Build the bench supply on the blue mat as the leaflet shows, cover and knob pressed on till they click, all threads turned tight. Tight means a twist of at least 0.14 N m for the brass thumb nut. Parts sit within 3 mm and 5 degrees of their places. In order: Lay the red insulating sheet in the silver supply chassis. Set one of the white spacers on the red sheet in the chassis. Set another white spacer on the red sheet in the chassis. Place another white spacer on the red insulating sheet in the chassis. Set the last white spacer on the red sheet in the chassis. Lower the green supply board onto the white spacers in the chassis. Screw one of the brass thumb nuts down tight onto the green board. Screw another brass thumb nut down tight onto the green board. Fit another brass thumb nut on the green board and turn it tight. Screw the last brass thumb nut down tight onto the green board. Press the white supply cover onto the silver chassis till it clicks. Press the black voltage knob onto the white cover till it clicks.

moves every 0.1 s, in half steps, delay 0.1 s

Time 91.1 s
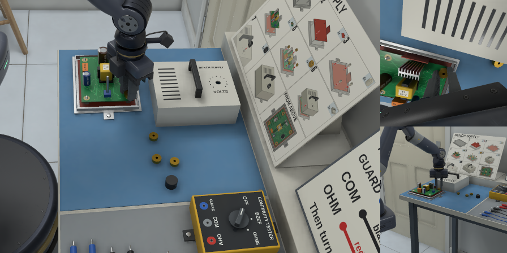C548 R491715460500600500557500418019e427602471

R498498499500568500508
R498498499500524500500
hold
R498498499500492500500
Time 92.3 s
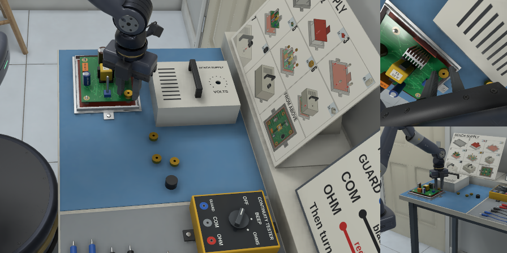C548 R491715460499600499597500476027e427602471

R498498499500380500500
R498498499500380500500
R498500499500382500500
R498500499498380499500
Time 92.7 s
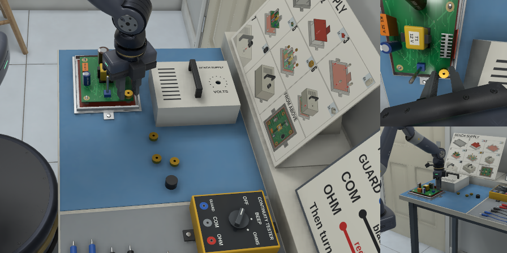C548 R491715460500600500579500561027e426602471

R500498500498380499500
R500498500500382500500
R498498499500382500500
R498500499500380500500
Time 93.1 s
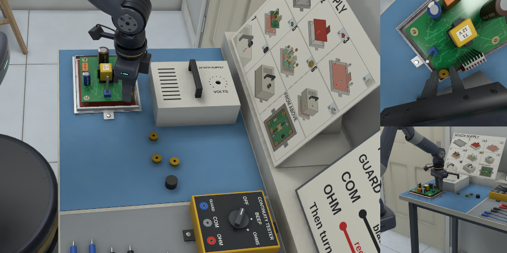C548 R492715460500600500502500600027e426602471

R498500499500380500500
R498500499500380500500
R498498499500380500500
R498498499498380499500
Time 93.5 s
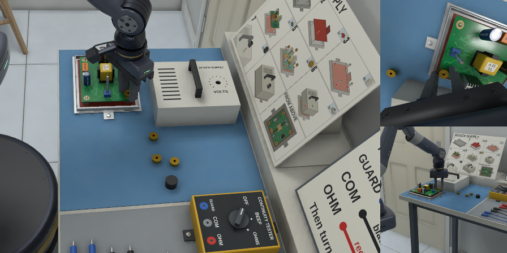C548 R491715460500600500423500564027e427602471

R498498499498380499500
R498498499500378500500
R500498500500380500500
R500500500501382498500
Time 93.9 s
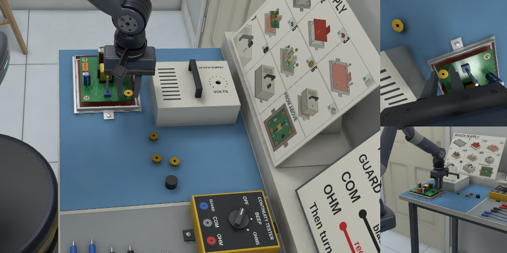C548 R491715460500600500402500479027e427602471

R498500499501380498500
R498500499500386500474
R498498499500432500500
R498498499500476500500
